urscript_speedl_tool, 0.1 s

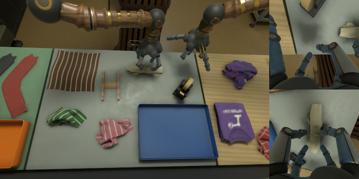R 124 736 464, 0 98 -20, 69 14 71, 72, tips 0 -46 179, 46 0 179, 0 46 179, -46 0 178. L 356 690 508, 0 100 0, -70 0 -71, 26, tips 0 23 179, 146 0 157, 0 -23 179, -146 0 158. Base. Camera 800, 6 93 37, 100 -7 0

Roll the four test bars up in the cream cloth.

speedl(in_tool([-0.009, -0.010, -0.028, -0.32, 0.26, 0.01]), a=5) # right
rq_move(161) # right
set_thumb([0.000, 0.000, 0.000]) # right
set_index([0.000, 0.000, 0.000]) # right
set_middle([0.000, 0.000, 0.000]) # right
set_ring([0.000, 0.000, 0.000]) # right
speedl(in_tool([0.000, 0.000, 0.000, 0.00, 0.00, 0.00]), a=5) # left
rq_move(221) # left
set_thumb([0.000, 0.000, 0.000]) # left
set_index([0.000, 0.000, 0.000]) # left
set_middle([0.000, 0.000, 0.000]) # left
set_ring([0.000, 0.000, 0.000]) # left
set_base([0.000, 0.000, 0.00])
